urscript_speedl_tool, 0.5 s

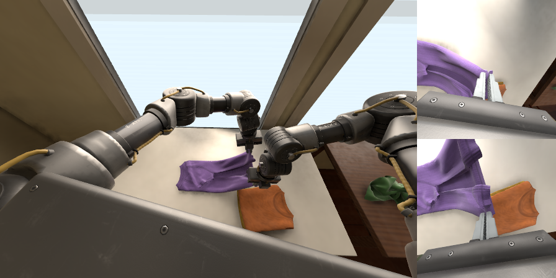R 206 609 201, 0 100 5, 100 0 -4, 2. L 205 610 366, 24 97 -7, 97 -24 -3, 7. Base. Head 14 54. Camera 786, 0 81 58, 100 0 0

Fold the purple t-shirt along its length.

speedl(in_tool([0.000, 0.000, 0.000, 0.00, 0.00, 0.00]), a=5) # right
rq_move(247) # right
speedl(in_tool([0.001, -0.001, 0.000, 0.00, 0.00, 0.00]), a=5) # left
rq_move(241) # left
set_base([0.000, 0.000, 0.000])
set_head([0.00, 0.00])
